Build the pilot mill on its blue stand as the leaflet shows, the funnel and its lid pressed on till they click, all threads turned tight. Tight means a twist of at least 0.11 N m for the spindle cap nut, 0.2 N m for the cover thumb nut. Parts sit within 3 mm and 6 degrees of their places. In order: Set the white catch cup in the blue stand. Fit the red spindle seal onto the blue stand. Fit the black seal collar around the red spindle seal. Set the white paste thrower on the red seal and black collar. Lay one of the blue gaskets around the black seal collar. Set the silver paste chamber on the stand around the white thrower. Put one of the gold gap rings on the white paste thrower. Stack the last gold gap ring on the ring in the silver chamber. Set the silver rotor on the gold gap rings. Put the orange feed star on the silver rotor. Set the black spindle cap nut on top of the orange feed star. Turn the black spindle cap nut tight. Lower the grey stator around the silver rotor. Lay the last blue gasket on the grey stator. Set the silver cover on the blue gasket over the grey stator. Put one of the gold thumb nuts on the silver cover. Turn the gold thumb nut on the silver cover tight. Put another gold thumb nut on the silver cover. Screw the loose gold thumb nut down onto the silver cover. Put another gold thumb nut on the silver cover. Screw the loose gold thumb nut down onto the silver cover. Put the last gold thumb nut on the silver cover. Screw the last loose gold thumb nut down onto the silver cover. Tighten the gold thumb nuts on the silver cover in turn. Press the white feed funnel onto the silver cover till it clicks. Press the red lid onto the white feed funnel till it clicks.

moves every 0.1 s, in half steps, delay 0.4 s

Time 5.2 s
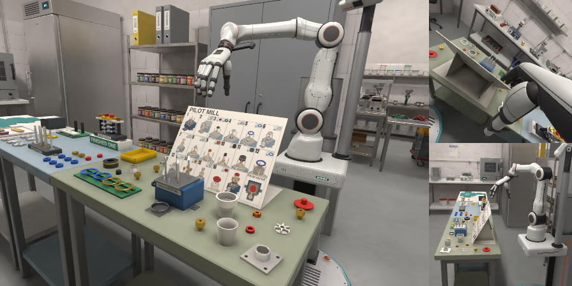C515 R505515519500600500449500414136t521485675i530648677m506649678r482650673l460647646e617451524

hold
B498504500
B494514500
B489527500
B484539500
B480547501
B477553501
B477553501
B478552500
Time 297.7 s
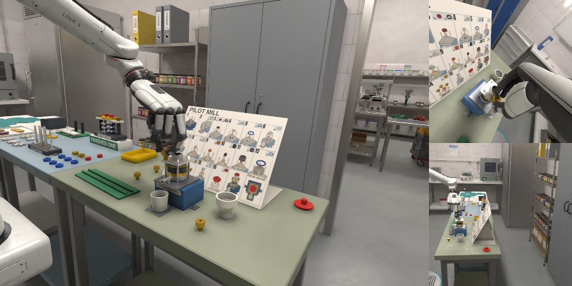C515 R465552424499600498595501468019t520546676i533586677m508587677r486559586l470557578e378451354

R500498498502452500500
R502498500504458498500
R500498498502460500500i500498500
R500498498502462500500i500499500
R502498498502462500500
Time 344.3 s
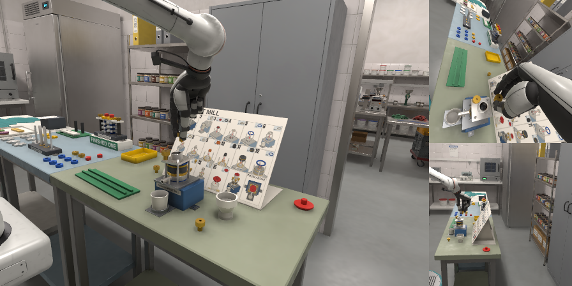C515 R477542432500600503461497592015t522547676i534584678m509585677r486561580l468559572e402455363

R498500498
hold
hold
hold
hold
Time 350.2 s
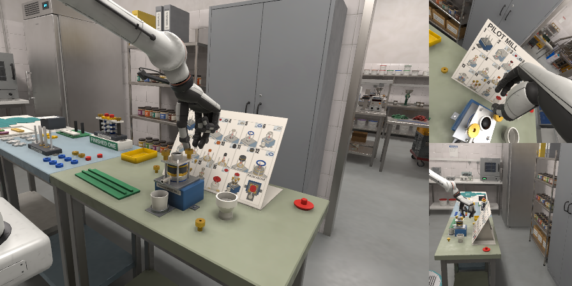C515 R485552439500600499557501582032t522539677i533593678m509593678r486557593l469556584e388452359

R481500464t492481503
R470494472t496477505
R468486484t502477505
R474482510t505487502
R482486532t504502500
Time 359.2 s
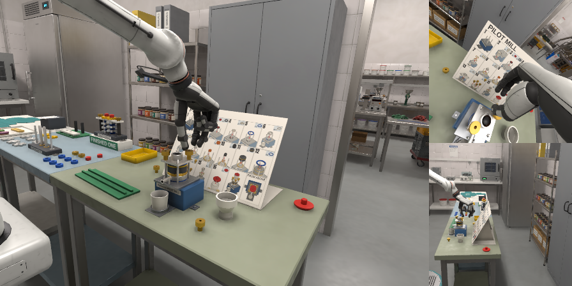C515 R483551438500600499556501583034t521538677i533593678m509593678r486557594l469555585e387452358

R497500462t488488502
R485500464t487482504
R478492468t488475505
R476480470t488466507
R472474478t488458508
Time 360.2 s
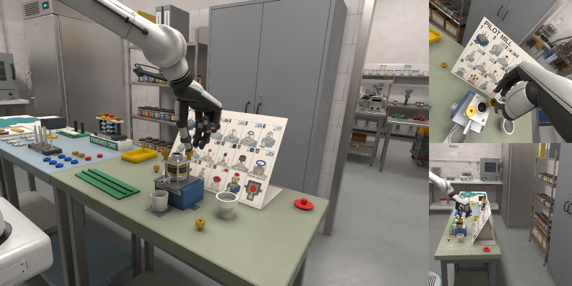C515 R484549428500600501557499582038t515534677i533593678m509593678r486557594l469555585e382451355

R500496496i500499500m500499500
R502488490500504500500t501504500i500498500m500498500
R504482478500508500500t502513497i499493499m499493498r500500497l501501497
R511484454500514500500t501501500i501500500m500500501r499500500l501500500
R517494430500520500500m500502501r500500501
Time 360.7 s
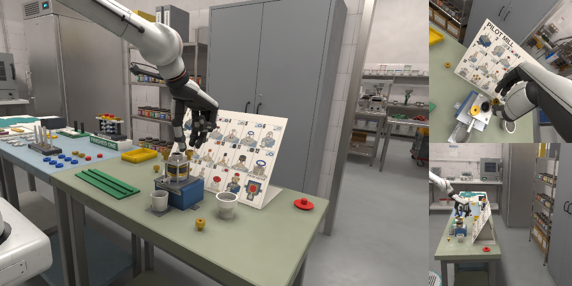C515 R482549429500600500556500583034t520538677i533593678m509593678r486557594l469555585e381451354

R523508414500524500500i501503501
R525520404498526500500
R523532408498526500500
R523546412498528500500
R521562422498528500500
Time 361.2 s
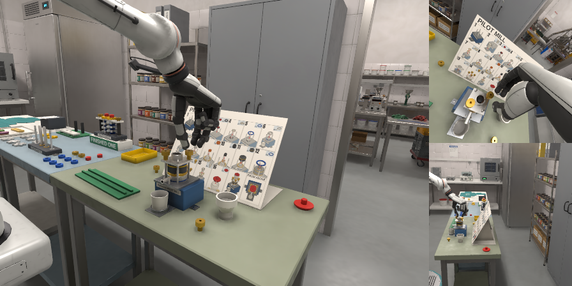C515 R485546420500600501565500576026t522543676i534591678m509591678r486557593l470555584e377451352

R517576432498528498500
R511582452498524498500
R506578472498520498500
R502564486496514498500
R500544494
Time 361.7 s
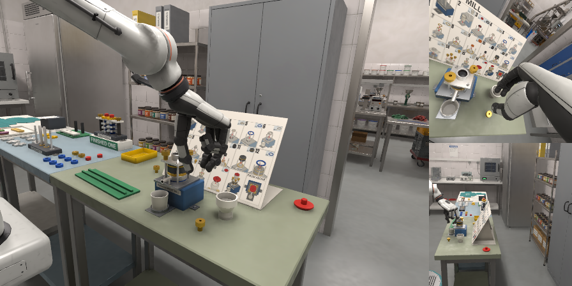C515 R491556396499600501582500557029t522541677i534592678m509592678r486557594l470555585e375451352

R498522498498502498500
hold
R498500500500500500500
hold
hold
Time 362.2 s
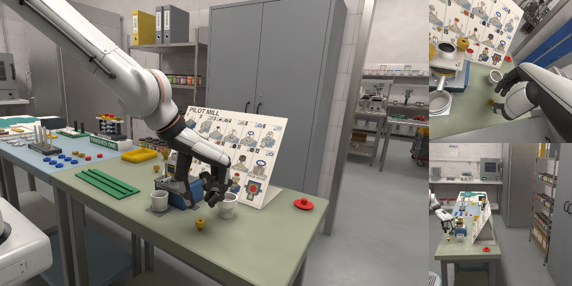C515 R493575388500600500590500544029t522541677i534592678m509592678r486557594l470555585e383451354

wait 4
R500500502
hold
hold
R500498500
hold
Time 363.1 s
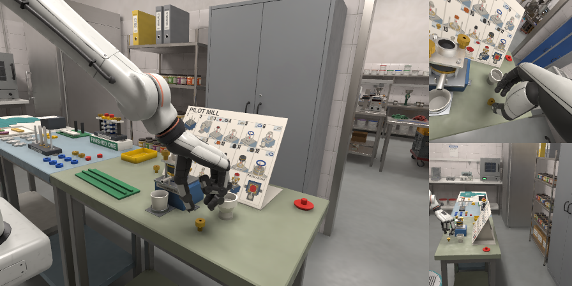C515 R493576388500600500590500543029t522541677i534592678m509592678r486557594l470555585e383451354

R500502500
R500516498
R500534498
R500544500
R500548500
R500536500
R498524500
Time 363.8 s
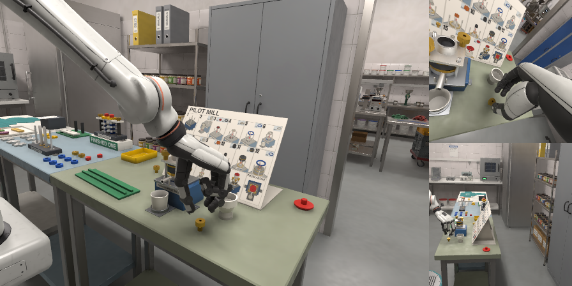C515 R493578388500600500590500543029t522541677i534592678m509592678r486557594l470555585e384451354

R498508500
hold
hold
Rt500504500i500496500m500497500
Rt500506500i500494500m500494500
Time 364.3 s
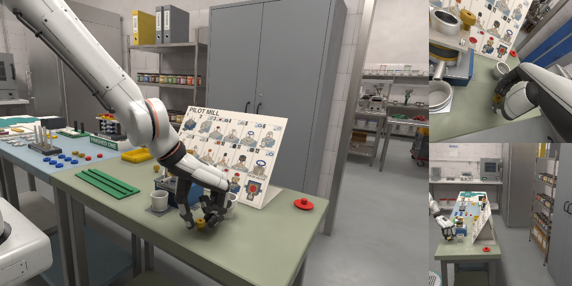C515 R493588388500600500590500543029t522541677i534592678m509592678r486557594l470555585e393452355

Rt500506500i500494500
Rt500505500i500493500m500494500
Rt499500500i500496500m500494500
Rt500502499i499497499m500499499
Rt501508498i499497499m500499499r500500499l500500499
Rt501514496i499495498m500497498r500500496l500500496
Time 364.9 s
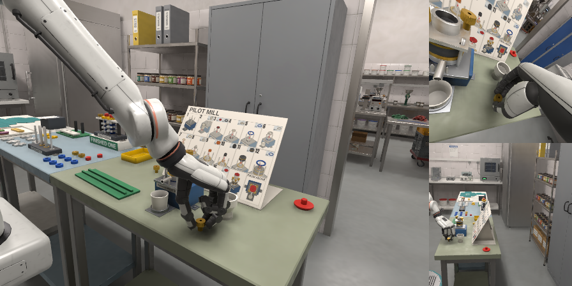C515 R493588388500600500590500543019t522546677i534586679m509587678r486557594l470555585e393452355

Rt501515496i499493498m500494498l501500496
Rr500500496l501501496
Rm499494497r500500496l501501496
Rr500500496
Rr500501496l500501497
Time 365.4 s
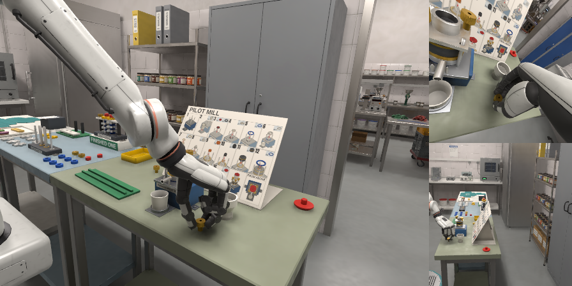C515 R493588388500600500590500543016t521547677i534584679m509585678r486557592l470555583e393452355

Rt502513496i498492497m500495498r499501496l500501497
R498490500
R498476500r499501496l500501497
R498456504500494500500
R496438508500488500500
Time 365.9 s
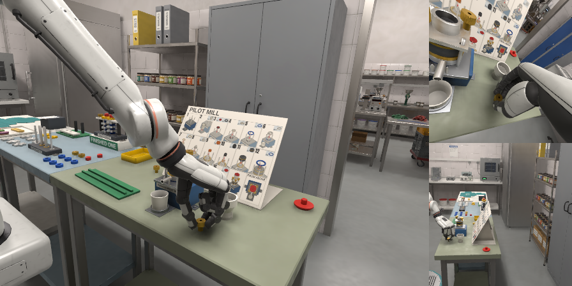C515 R493588388500600500590500543015t521547677i534584679m508584678r486557586l470557577e393452355

R492420514500484500500r500502498l500501499
R488408524500482500500
R479408540500480502500
R473416554500480502500
R469424566500480502500
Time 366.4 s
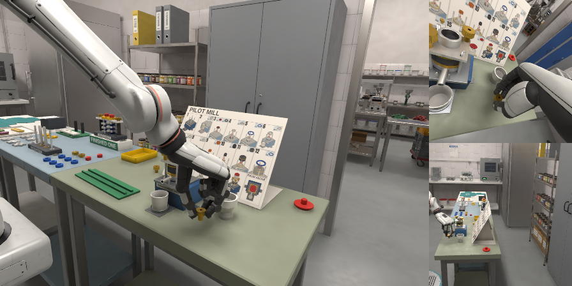C515 R493579389501600500588499547015t521547676i534584678m509584678r486558581l469558573e386451354

R465430575502478502500
R463442581502478502500
R461450587502478502500
R459462591502480502500
R459472589502480502500
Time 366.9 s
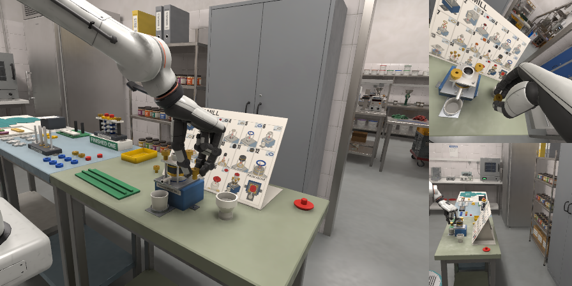C515 R487556401501600500578499562015t521547676i534584678m509584678r486560580l469559572e373451351

R463490579502482502500
R469506566502486502500
R479518542
R488524522504498500500
R496516508
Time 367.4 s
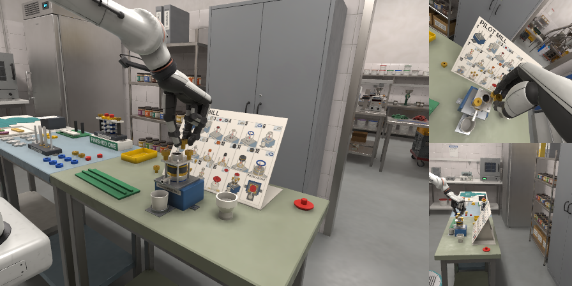C515 R477544424501600499565500576015t521547676i534584678m509584678r486560580l469559572e371451349

R498504502
hold
hold
hold
hold
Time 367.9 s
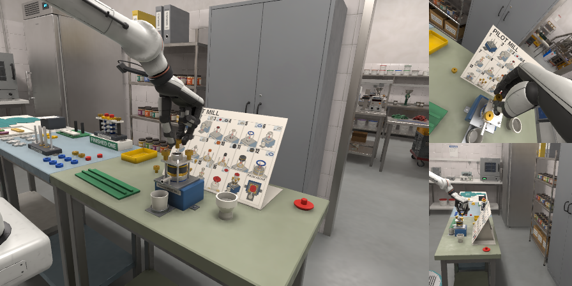C515 R472548434501600500560500580015t521547676i534584678m509584678r486560580l469559572e374451351

hold
R498504500
R496510500
R496516500
R500518498
R500518498
